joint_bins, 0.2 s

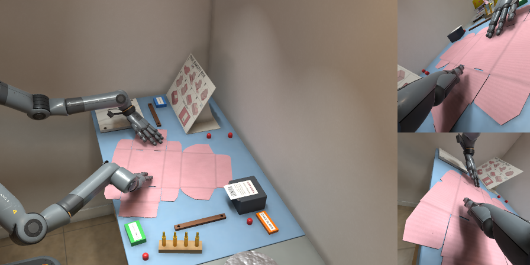R joints 27 32 -38 90 57 -55 -20, 589 -87 848, -1 6 -100, 57 82 5, 27, tips 58 103 74, 33 140 100, 6 154 101, -22 142 100. L joints 36 21 -5 59 52 -66 -45, 684 251 849, 0 -6 -100, -72 69 -4, 27, tips 58 -103 74, 33 -140 100, 6 -154 101, -22 -144 97. Torso joints 729. Base. Camera 426 -1267 2059, 27 75 -60, 95 -31 4

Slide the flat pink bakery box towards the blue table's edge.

128 127 128 125 129 129 127 71 128 128 128 128 128 128 128 128 128 128 128 127 130 128 128 123 129 130 126 71 128 128 128 128 128 128 128 128 128 128 128 128 128 128 128 128
